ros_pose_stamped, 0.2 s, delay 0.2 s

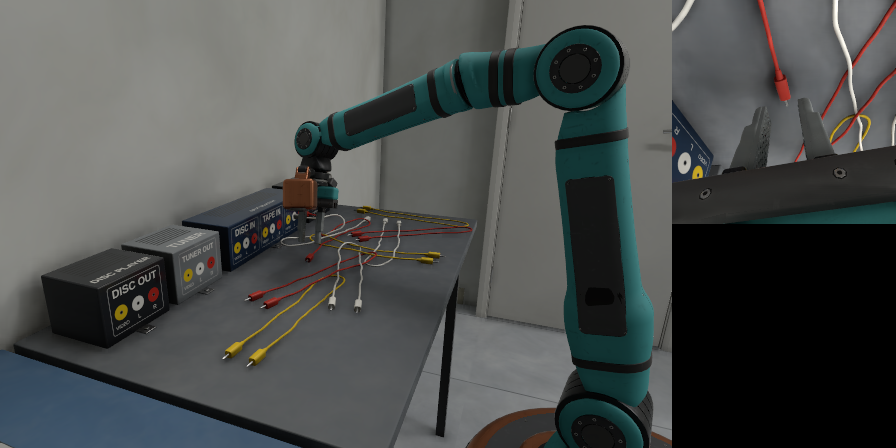R 667 -183 856, 1 27 -96, -100 0 -1, 28. Camera 361 769 1198, 24 -93 -29, -97 -25 1
pose: {position: {x: 0.6666, y: -0.1834, z: 0.8555}, orientation: {x: -0.700, y: 0.701, z: 0.093, w: 0.099}}
gripper: {position: 0.0277}

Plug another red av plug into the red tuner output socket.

pose: {position: {x: 0.6658, y: -0.1836, z: 0.8179}, orientation: {x: -0.698, y: 0.703, z: 0.094, w: 0.100}}
